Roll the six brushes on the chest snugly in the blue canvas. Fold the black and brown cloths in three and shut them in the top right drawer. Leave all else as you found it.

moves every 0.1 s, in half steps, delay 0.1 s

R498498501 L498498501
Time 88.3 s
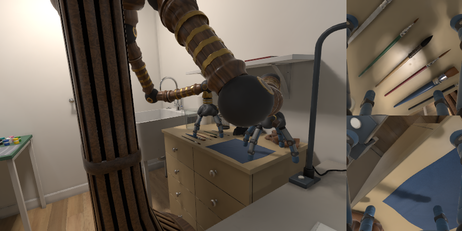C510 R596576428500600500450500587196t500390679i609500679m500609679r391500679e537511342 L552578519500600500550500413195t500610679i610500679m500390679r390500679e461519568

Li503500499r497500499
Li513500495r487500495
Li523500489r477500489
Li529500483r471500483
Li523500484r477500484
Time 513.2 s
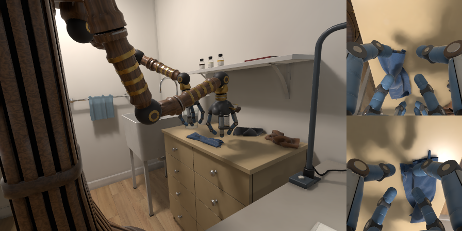C510 R562569482502600508404500526055t500463679i537500679m500537679r463500679e473525425 L529564526514599494525503597062t500541679i541500679m500459679r459500679e439448580

R493506510498500501500r499500500 L513508485502500507500t500495498i491500497m500509497r509500497e535504481
R493510510495500503500 L513510483502500507500t500499500i499500500m500501500r501500500e537502480
R493510508495500503500 L513512485503502505500i502500501r498500501
R493510508495500503500 L513514485503502505500
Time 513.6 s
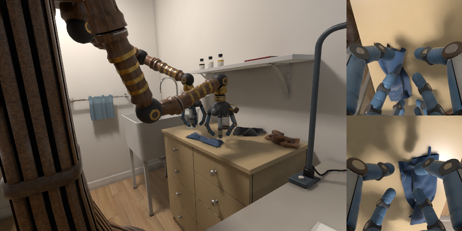C510 R561572484500600505404499526056t500462679i538500679m500538679r462500679e474524427 L532566524510599495526502597057t500539678i538500678m500462678r462500678e446449576

R494510507496500501500e503488518 L510514486502500507500
R495512503496500501500e503490518 L507514490504500507500
R498512501 L507514490505500506500
R498514499498498501500 L505516491503500505500
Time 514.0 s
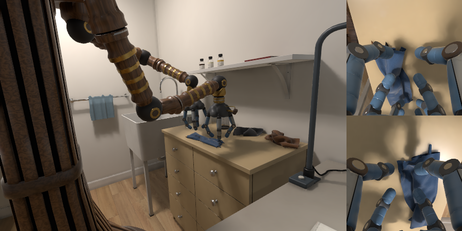C510 R560574485499600502404499526056t500462679i538500679m500538679r462500679e473523429 L534570522505600497526502597059t500539679i540500679m500461679r460500679e452451572

R498512499 L502516492503500505500
R498514499498500499500 L501518496
R498514499 L501518496501500502500
R499514498 L501518496
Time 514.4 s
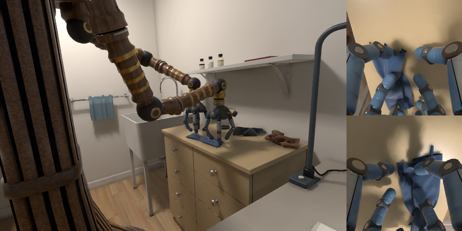C510 R560578486499600500403499526056t500462679i538500679m500538679r462500679e474523429 L534575521501600498526501597059t500539679i540500679m500461679r460500679e454453569

R499514498499500502500 L499516496
R499512498 L499514496
R499508498 L501512498501500502500
R499506498 L499508498
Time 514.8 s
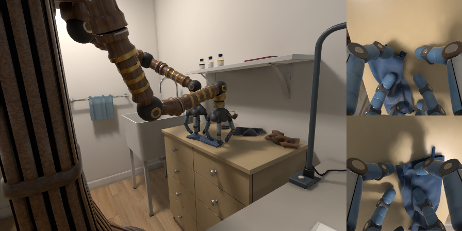C510 R560580486498600500403498526055t500462679i538500679m500537678r462500679e474523429 L534578521501600498526501597059t500539679i540500679m500461679r460500679e455456568

Rm500501501 L499502498
hold
Rm500503502
hold
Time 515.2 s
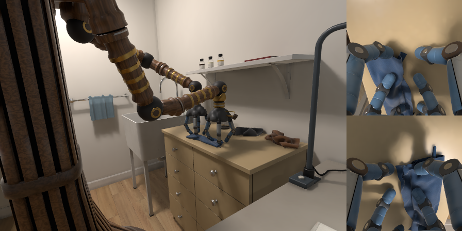C510 R560581486498600500403498526054t500462679i538500679m500535677r462500679e474523429 L534578521500600499526501597059t500539679i540500679m500461679r460500679e456456568

R499504496499500498500t500501500i499500500m500504503 Li499500500m500501500r501500500
Rt500505500i495500500m500499502r505500500 Lt500495500i495500500m500505500r505500500
Rm501498501
Rt500505500i495500500m500494500r505500500 Lt500495500i495500500m500505500r505500500
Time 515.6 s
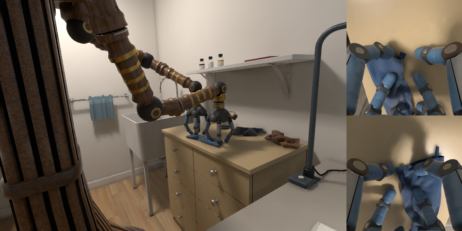C510 R560581486498600499403499526048t500467679i534500679m500535679r466500679e474523429 L534578521500600499526501597051t500535679i536500679m500465679r464500679e456456568

Rt500505500i495500500m500494500r505500500 Lt500495500i495500500m500505500r505500500
Rt500505500i495500500m500495500r505500500 L501500498t500495500i495500500m500505500r505500500
Rt500505500i495500500m500494500r505500500 Lt500495500i495500500m500505500r505500500
Rt500505500i495500500m500494500r505500500 Lt500495500i494500500m500505500r505500500
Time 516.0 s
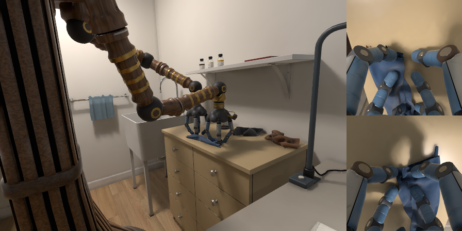C510 R560581486499600499403499526038t500472679i529500679m500529679r471500679e474523429 L534579521500600499526501597041t500530679i531500679m500470679r469500679e456456567

Rt500505500i495500500m500495500r505500500 L499498498t500495500i494500500m500505500r505500500
Rt500505500i495500500m500494500r505500500 Lt500495500i494500500m500505500r506500500
Rt500505500i495500500m500494500r506500500 Lt500495500i494500500m500506500r506500500
Rt500505500i495500500m500494500r506500500 Lt500495500i494500500m500506500r506500500
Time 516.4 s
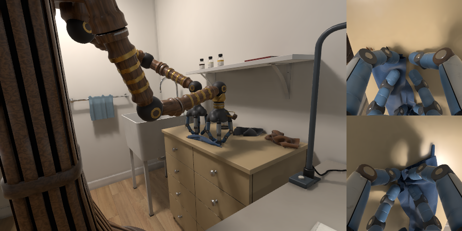C510 R560581486499600499403499526024t500478679i523500679m500522679r477500679e474523429 L534579521500600499526501597029t500524679i524500679m500475679r475500679e456456567

Rt500505500i495500500m500494500r506500500 Lt500495500i494500500m500506500r506500500
Rt500505500i495500500m500494500r506500500 Lt500495500i494500499m500506499r506500499
Rt500505500i495500500m500494500r506500500 Lt500495500i494500499m500506499r506500499
Rt500505500i495500500m500494500r506500500 Lt500495500i494500500m500506500r506500500
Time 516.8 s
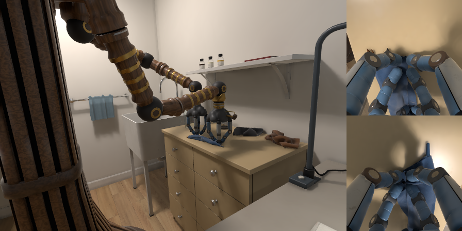C510 R560581486499600499403499526012t500485679i517500679m500516679r483500680e474523429 L534579521500600499526501597015t500517679i517500679m500482679r482500679e456456567

R499500496t500506500i495500500m500494500r506500500 Lt500495500i495500500m500505500r505500500
Rt500506499i494500499m500494499r507500499 Lt500495500i495500500m500505500r505500500
Rt500507499i494500499m500493499r508500499 Lt500495500i494500500m500506500r506500500
Rt500504499i493500499m500497499r510500500 Lt500495500i494500500m500506500r506500500
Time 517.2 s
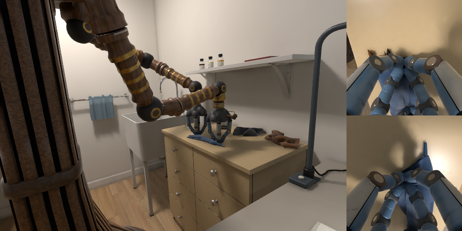C510 R560581486499600499403499526006t500488681i515500680m500513681r487500681e474523429 L534579521500600499526501597005t500512680i513500680m500487680r487500680e456456567

Rt500507496i492500496m500491495r509500495 Lt500494499i492500500m500507499r507500499
Rt500513493i483500491m500483490r517500489 Lt500492499i490500500m500509500r509500500
Rt500517491i477499486m500475486r522500484 Lt500491499i490500498m500510499r510500499
Rt500517491m500475486r523501486 Lt500490498m500511497r511500497
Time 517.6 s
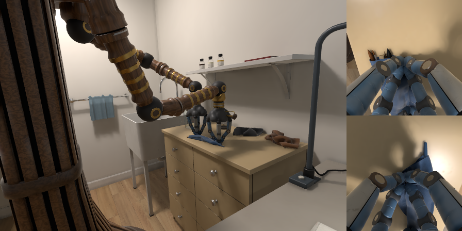C510 R560581486499600499403499526004t500489680i514501681m500513681r490499681e474523429 L534579521500600499526501597003t500511683i511500684m500488684r488500684e456456567

Rr522501486 Lt500489494i484500493m500516493r516500493
Ri477499486 Lt500485490i477500488m500523488r523500488
Lt500481487i470501484m500530484r529500484
Lr529500484
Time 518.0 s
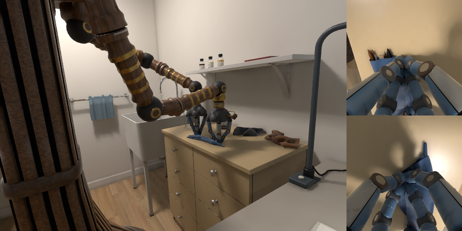C510 R560581485499600499403499526003t500489681i514501681m500512681r490499681e474523429 L534579521500600499526501597000t500510682i509500683m500491683r490501684e456456567

Lt500481489
hold
hold
hold
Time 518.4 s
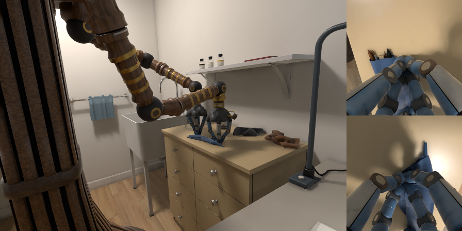C510 R560581485499600499403499526003t500489681i514501681m500512681r490499681e474523429 L534579521500600499526501597000t500511682i509501683m500491683r490501684e456456567

hold
hold
hold
hold
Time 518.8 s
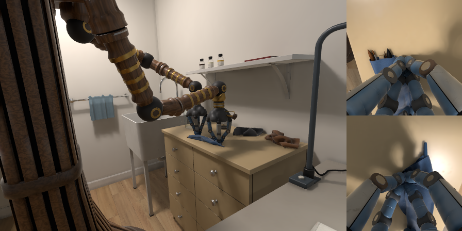C510 R560581485499600499403499526003t500489681i514501681m500512681r490499681e474523429 L534579521500600499526501597000t500511682i509501683m500491683r490501684e456456567

hold
hold
hold
hold
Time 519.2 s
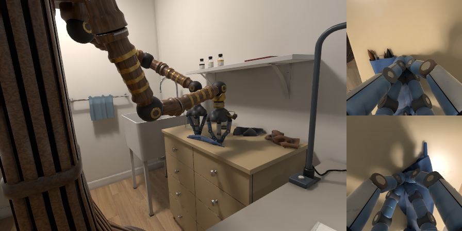C510 R560581485499600499403499526003t500489681i514501681m500512681r490499681e474523429 L534579521500600499526501597000t500511682i509501683m500491683r490501684e456456567

hold
hold
hold
hold
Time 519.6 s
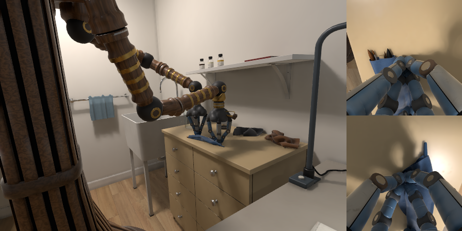C510 R560581485499600499403499526003t500489681i514501681m500512681r490499681e474523429 L534579521500600499526501597000t500511682i509501683m500491683r490501684e456456567

hold
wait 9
L501498498
R500504494
hold
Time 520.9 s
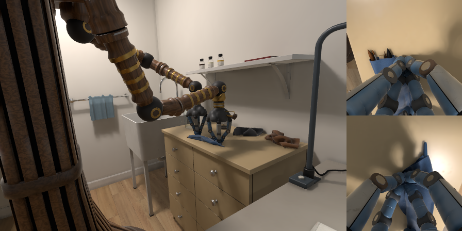C510 R560581485499600499403499526003t500490681i514501681m500512681r490499681e474523429 L535579521500600499526501597000t500511682i509501683m500491683r490501684e456456567

L501500498
hold
R498502493
hold
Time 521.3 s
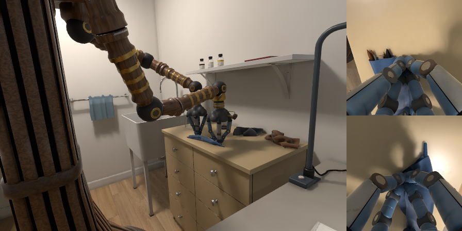C510 R560581485499600499403499526003t500489681i514501681m500512681r490499681e474523428 L535579521500600499526501597000t500511682i509501683m500491683r490501684e456457567

hold
R500504494
L501500498
hold
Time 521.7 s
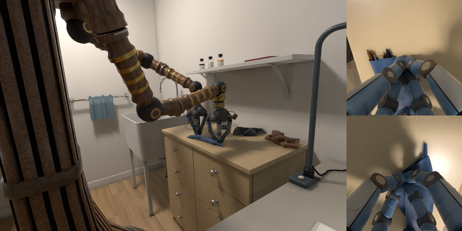C510 R560581485499600499403499526003t500490681i514501681m500512681r490499681e474523428 L535579521500600499526501597000t500511682i509501683m500491683r490501684e456457567

hold
R498504493 L501498498
hold
hold
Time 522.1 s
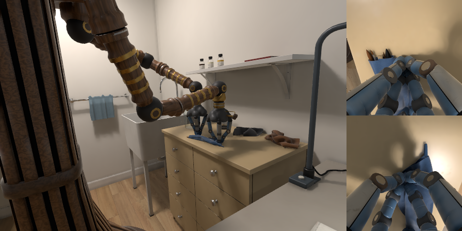C510 R560581485499600499403499526003t500489681i514501681m500512681r489499681e474523428 L535579521500600499526501597000t500511682i509501683m500491683r490501684e456457567

hold
hold
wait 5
R497500495 L497496497
R496498493 L497494497501500498500
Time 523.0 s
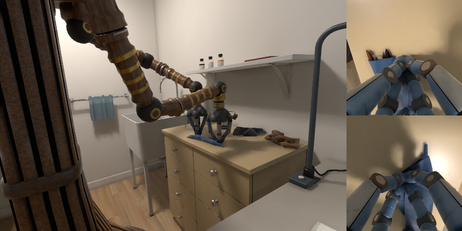C510 R560581484499600499403499526003t500489681i514501681m500512681r490499681e474523428 L535579521500600499526501597000t500511682i509501683m500491683r490501684e456457567

R496496493502500499500 L495492496e499494502
R495490494504500499500 L493492496499500498500e499492504
R493486494504500499500 L492490493499500496500e496496505
R493486494503500497500 L492490493t500495497i495499498m500505498r506499497
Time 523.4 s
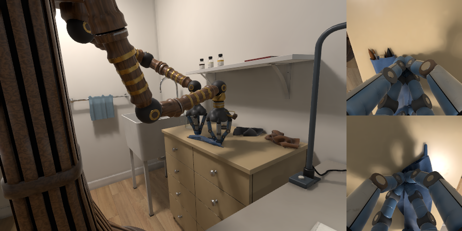C510 R559579483499600501403499526003t500489681i514501681m500512681r490499681e473525426 L534577521503600498526501597000t500511682i509501683m500491683r490501684e455455569

R493488494503500497500 L493488496501500498500i498500496m500502496r503500495
R493488494504500499500 L493488496501500496500t500495497m499502496
R494486492504500499500 L491490495
R494486492504500499500 L492490493501500498500t500495496i494501495m500505495r506500495
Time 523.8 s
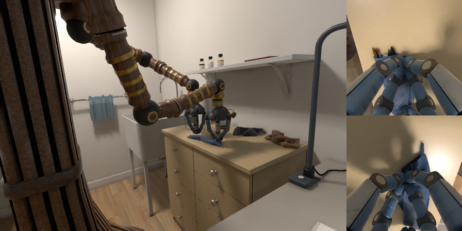C510 R558576482502600504403500526003t500489681i514501681m500512681r490499681e471526423 L532575520505600499526500597002t500510681i512500682m499488682r488500682e453453571

R494486492 L493488496501500496500m500507496r507501496
R493488494502500499500 L493488496t500494496i492501495m500509495r509501495
R493488494503500497500 L491490495499500498500i491501495r510501495
R493490494502500499500 L493492494499500498500r509501495
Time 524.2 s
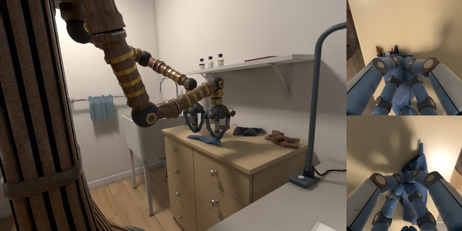C510 R557574482503600506403501526003t500489681i514501681m500512681r490499681e469528421 L531573520507600499526499597002t500510680i511499681m499489681r488500681e451452572

R495492494502500499500 L495492494501500498500m500509495
R499492496 L497494497
R499496496502500501500 Li492501495
Lt500495497m500508495
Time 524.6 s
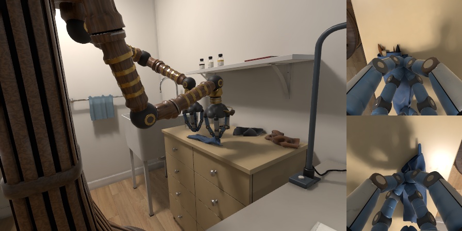C510 R556573481503600508403501526003t500489681i514501681m500512681r490499681e469528420 L530572519508600499526499597002t500510680i511499681m500489681r488500681e450452573

Lr508500496
Li492500496
hold
hold
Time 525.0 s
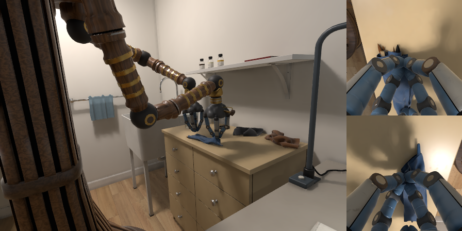C510 R556573481503600508403501526003t500489681i514501681m500512681r490499681e469528420 L530572519508600499526499597002t500510680i511499681m500488680r489500681e450452573

R500500500 Lt500496497i493500496m501507496r507500496
R502502501 L500498500t500504499i502500498m501499498r498500498
R502504501498500501500 L503496503t500517500i516500499m501485499r484500499
R504506501 L505496504498500499500t500524500i527500501m500475500r476500499
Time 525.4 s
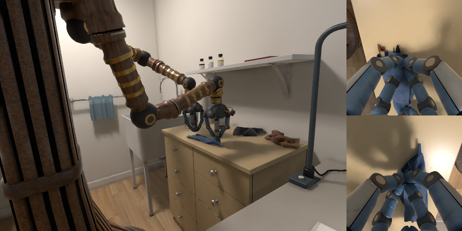C510 R557574482502600507403501526003t500489681i514501681m500512681r490499681e469528421 L531572520508600499526499597019t500520679i518499679m500482679r482500679e450452573

R504508501498500501500 L505498506t500521500i522500500m500478500r478500500
R504508501498500501500 L505498506498500501500t500511500i512501500m500487500r487500500
R504508501498500501500 L505496506t500503500r495500500
R506508502498500501500 L505496506m500499500r499500500
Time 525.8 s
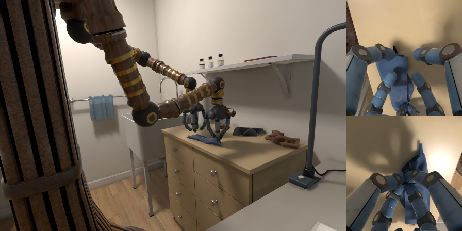C510 R558576482501600505403500526003t500489681i514501681m500512681r490499681e471527423 L532572521507600497526501597051t500536679i535500679m500465679r465500679e450452573

R506508502498500501500 L505496506500500500500t500499500m500501500
R503508503498500501500 L507496506499500502500i499500500r501500500
R503508503498500501500 L505496506
R504506501498500501500e507488519 L505496504
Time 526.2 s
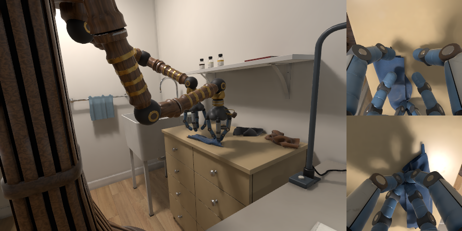C510 R559578483500600503403499526003t500489681i514501681m500512681r490499681e472525425 L533571523506600496526502597050t500535679i535500679m500466679r465500679e450452573

R502504501 L503498503498500499500t500499500m500501500r501500500
R500502500 L502498501
R501500498498500499500
hold
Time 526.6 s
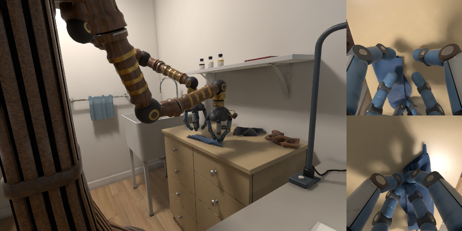C510 R559579484499600501403499526003t500489681i514501681m500512681r490499681e473524427 L534571524507600495526503597048t500534679i534500679m500466679r466500679e450452573

hold
hold
hold
Rt500512492i482499488m500482488r517501488
Rt500497497i498499495m500499495r500501495
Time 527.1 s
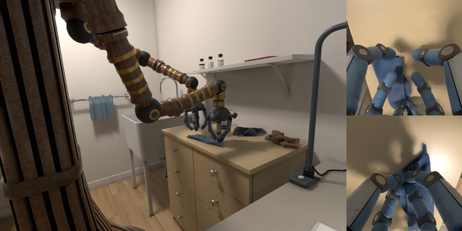C510 R559578484500600501403499526003t500489680i514501680m499512680r489499680e473524427 L534571524507600495526503597048t500534679i534500679m500466679r466500679e450452573

Rt500483500i514499498m500517498r478501501
Rt500478500i519499499m500522499r475501501
Rt500480500i520500501m501522501r478501500
Rt500490499i511500501m500512501r491501499
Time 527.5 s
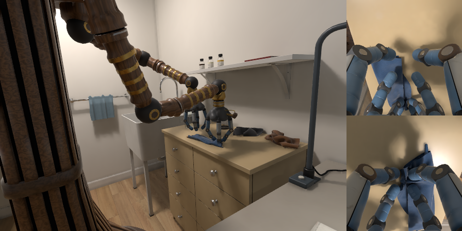C510 R559579484500600501403499526042t500469679i530500678m500530678r468500680e473524427 L534571524507600495526503597048t500534679i534500679m500466679r466500679e450452573

Rt500497499m500504500
hold
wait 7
R501496496502500501500
R501492496
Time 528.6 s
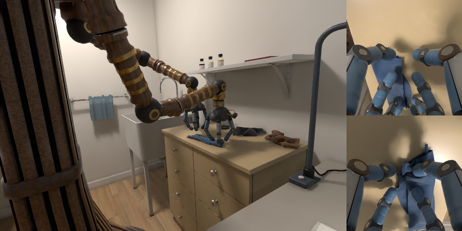C510 R560578484499600502403499526048t500466678i534500679m500534678r466500679e473524427 L534571524507600495526503597048t500534679i534500679m500466679r466500679e450452573

R502488494502500501500
R502486494
R502486494502500501500
R502484494504500499500
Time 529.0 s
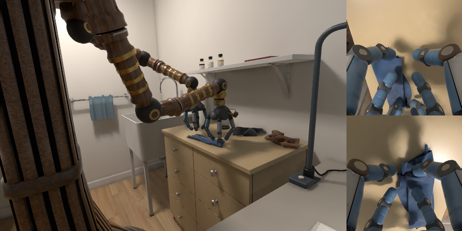C510 R560576483499600502403499526048t500466678i534500679m500534678r466500679e473524427 L534571524507600495526503597048t500534679i534500679m500466679r466500679e450452573

R502484494
R502484494502500501500
R504484495502500501500
R504486495504500501500
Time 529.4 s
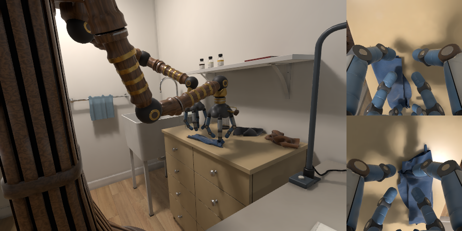C510 R561572482499600505403498526048t500466678i534500679m500534678r466500679e473524426 L534571524507600495526503597048t500534679i534500679m500466679r466500679e450452573

R502486494
R502484494502500499500
R502486494502500499500
R502490494
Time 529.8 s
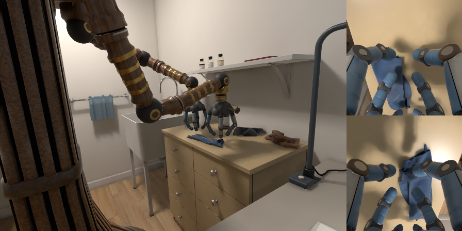C510 R562570482500600507403498526048t500466678i534500679m500534678r466500679e474524426 L534571524507600495526503597048t500534679i534500679m500466679r466500679e450452573

R501492496502502501500
R501494498
hold
hold
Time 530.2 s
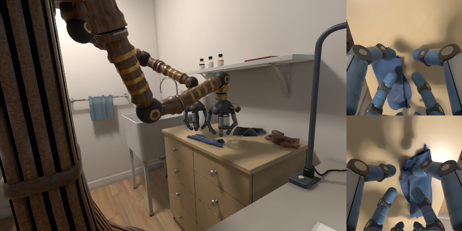C510 R562569482499600508404497526048t500466678i534500679m500534678r466500679e474524426 L534571524507600495526503597048t500534679i534500679m500466679r466500679e450452573

R499498496 Lm500499500
R502496486501500498500 L495496494502500501500t500506500i505500500m500494500r494500500
R505494476 L491492489501500502500t500512500i511500500m500488500r489500500
R509490463501500496500 L486490483501500502500t500516500i516500500m500484500r484500500
R512488453499500496500 L483488478503500503500t500517500i518500500m500482500r482500500e512488495
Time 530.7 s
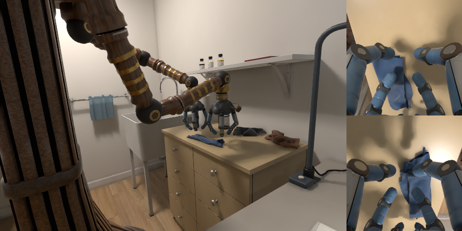C510 R563567477501600508404499527048t500466678i534500679m500534678r466500679e474526424 L532570522505600496526502597069t500545679i544500679m500456679r457500679e450451573

R514488446500500494500 L480490475505500506500t500517500i519500500m500482500r481500500
R517486442502500494500e499508483 L481490473505500506500t500517500i519500500m500481500r481500500
R516486438500500494500 L479494471505500506500t500514500i515500500m500485500r485500500
R516486438500500494500 L481496473
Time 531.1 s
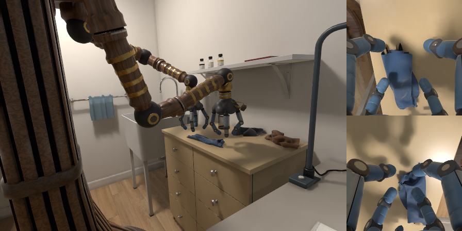C510 R567565467505600509404503527048t500466678i534500679m500534678r466500679e473528418 L529568518502600499526500597108t500564679i563500679m500437679r437500679e453449572

R516486438500500494500 L481498473503500505500
R516486438500500494500 L481500472505500506500
R517486441500500494500 L482504470505502506500
R517486441500500494500 L484508470505502506500
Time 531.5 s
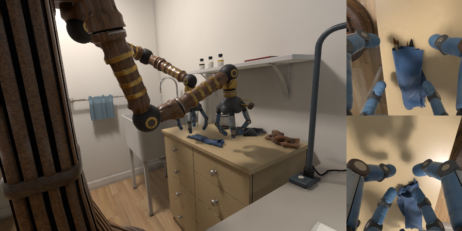C510 R571562454510599508404508526048t500466678i534500679m500534678r466500679e473530411 L525569512499600502526498597119t500570679i569500679m500431679r431500679e456449570

R514486446 L485510473505500506500e522504481
R512488451499500496500 L486510475e522504481
R509492461499502496500 L491508481501500502500e515508486
R506494473501502496500 L494506486501500502500
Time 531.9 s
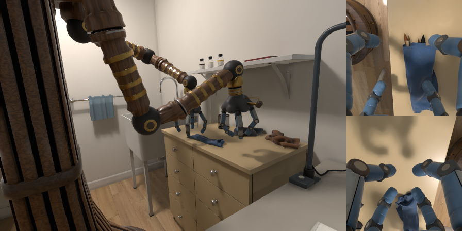C510 R574560443514599508404511526048t500466678i534500679m500534678r466500679e473532407 L522571507496600504526497596120t500570679i569500679m500431679r431500679e459450567

R502496486501500498500 L496502493
hold
R498498499
hold
hold
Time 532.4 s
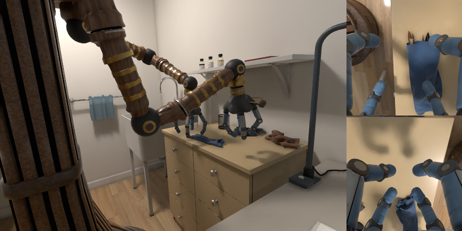C510 R575559440515599509404512527048t500466678i534500679m500534678r466500679e473532406 L521572505495600505526497596120t500570679i569500679m500431679r431500679e460451566

hold
R498498499
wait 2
R498498499 Lt500504500i504500500m500496500r496500500
Lt500521500i521500499m500479500r479500500
Lt500544494i545500494m500454494r454500494
Lt500555484i556500486m500442485r442500485
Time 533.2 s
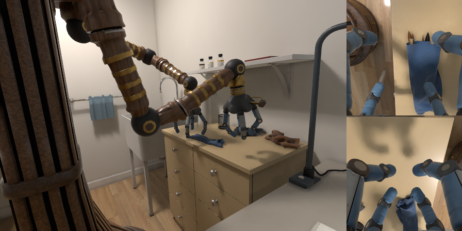C510 R575559440515599509404512527048t500466678i534500679m500534678r466500679e473532407 L521572505495600505526497596163t500592679i590500679m500410679r410500679e460451566

Lt500544480i548500482m500452482r452500482
hold
Li512500493
hold
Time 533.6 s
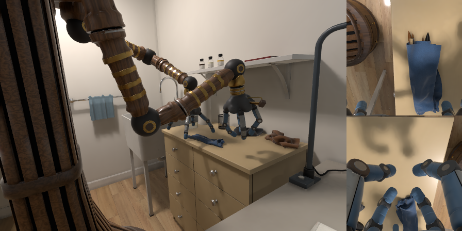C510 R575559440515599509404512527048t500466678i534500679m500534678r466500679e473532407 L521572505495600505526497596195t500632664i637500662m500362662r362500662e460451566

Lt500509492
hold
hold
L498502499
L499508498
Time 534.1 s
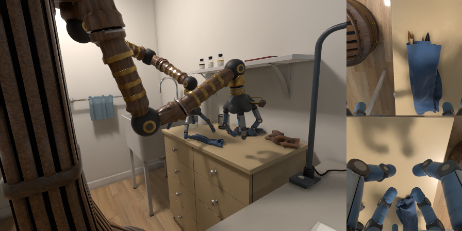C510 R575559440515599509404512527048t500466678i534500679m500534678r466500679e473532407 L521572505495600505526497596195t500637659i638500662m500362662r362500662e460451566

L499516498
L499522498
L498526499
L500526500
